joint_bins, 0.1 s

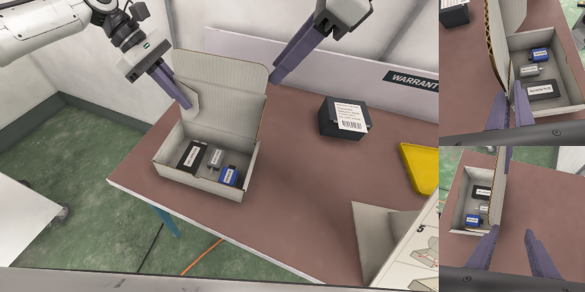R joints 113 39 -98 90 118 -73 -23, 518 -98 261, 12 41 -90, 96 -30 -1, 47. L joints 89 35 -89 66 129 -81 -80, 533 104 153, -20 -61 -76, -95 30 0, 8. Torso joints 383. Head 3 53. Camera 143 4 493, 60 3 -80, 5 -100 0

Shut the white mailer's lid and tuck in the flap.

129 113 128 116 129 126 130 94 128 128 128 128 128 128 128 0 128 128 128
